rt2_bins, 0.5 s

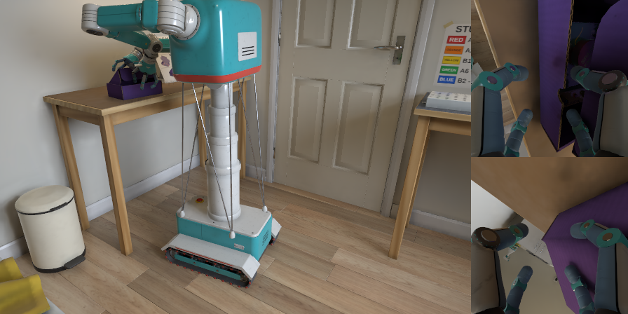R 590 -12 899, 21 74 -63, -95 31 5, 63, tips 0 -40 123, 40 0 123, 0 36 122, -40 0 124. L 423 11 871, 47 -12 -87, 78 52 35, 66, tips 0 40 123, 40 0 123, 0 -40 123, -40 0 123. Base. Camera -653 1260 1133, 39 -84 -38, -91 -42 0

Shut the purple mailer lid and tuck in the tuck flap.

0 130 127 129 129 133 126 120 128 128 128 127 128 128 128 130 129 128 128 128 102 135 152 135 152 129 120 128 128 128 128 128 128 128 128 128 128 128 128 128 128 128
